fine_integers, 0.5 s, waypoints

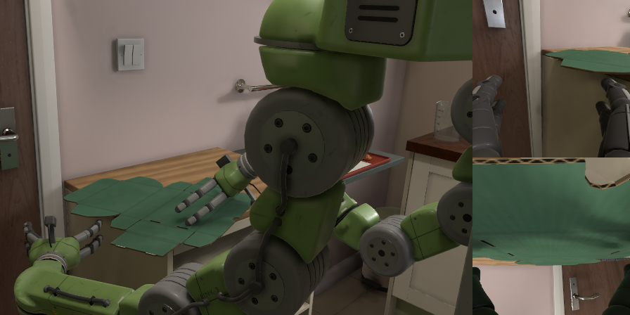R 627 -5 885, 60 41 -68, -56 83 0, 126, tips 18 -102 127, 18 102 129, -18 102 129, -18 -102 129. L 719 285 838, 90 -43 -3, -43 -91 0, 126, tips 18 74 147, 18 -74 147, -18 -74 147, -18 74 147. Base. Camera -285 562 1327, 77 -57 -29, -58 -81 5
62702,-484,88519,-6865,22368,3013,12610,1837,-10204,12651,1842,10208,12864,-1842,10201,12887,-1842,-10203,12886,71936,28540,83820,20105,-4445,19475,12610,1842,7399,14658,1842,-7403,14656,-1842,-7403,14656,-1842,7406,14655,0,0,0

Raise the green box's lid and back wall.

62599,-25,87174,-6941,22365,3067,12610,2033,-9802,12853,1842,10904,12168,-1842,10229,12863,-1842,-10231,12862,77380,26112,85642,20181,-4425,19436,12610,1842,7299,14658,1842,-7303,14656,-1842,-7303,14656,-1842,7306,14655,-2,-1,0
